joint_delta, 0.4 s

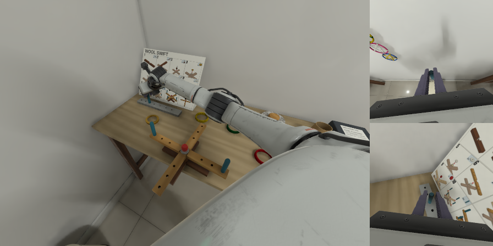R joints 70 14 -54 42 -138 50 17, 812 -191 80, 71 9 -69, 12 -99 0, 27. L joints 76 105 -69 133 -120 79 72, 389 527 183, 49 42 -76, 65 -76 0, 14. Torso joints 296. Base. Head -32 45. Camera 139 -42 487, 60 -37 -71, -52 -85 0

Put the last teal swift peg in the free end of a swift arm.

R500498500495500497498473 L500500500500500500500486 B500500500
